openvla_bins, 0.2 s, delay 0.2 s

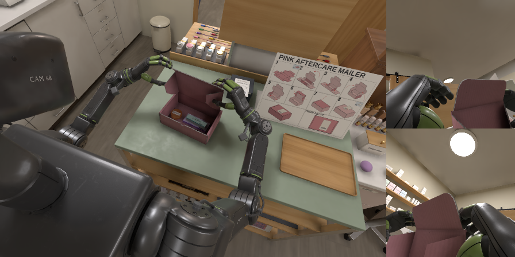R 89 -141 737, -79 -36 50, -5 -77 -63, 62, tips 16 8 125, 21 85 125, 4 83 125, -12 79 122, -27 81 110. L -108 -216 756, 94 25 23, -34 69 64, 65, tips 15 -7 124, 21 -87 125, 4 -87 125, -12 -87 122, -27 -89 109. Base. Camera 1580, 5 -55 -83

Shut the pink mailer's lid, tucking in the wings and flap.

128 128 128 128 128 128 157 128 128 128 128 128 128 128 128 128 128 128 128 128 128 128 128 128 128 128 128 128 174 128 128 128 128 128 128 128 128 128 128 128 128 128 128 128 128 128 128
